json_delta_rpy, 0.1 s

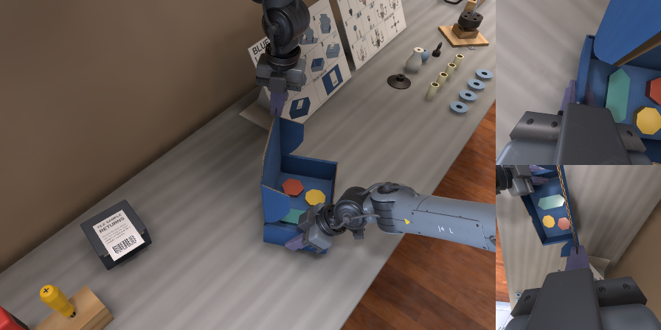R 418 -63 1074, 3 0 -100, 100 2 3, 2. L 331 112 815, 54 2 -84, 1 -100 -2, 13. Base. Camera 321 584 1625, 16 -64 -75, -97 -24 -1

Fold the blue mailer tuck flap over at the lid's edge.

{"right": {"position": {"x": 2.2, "y": 0.5, "z": -1.8}, "rotation": {"roll": 0.1, "pitch": -3.5, "yaw": 0.0}, "grip": 0.01}, "left": {"grip": 0.09}}
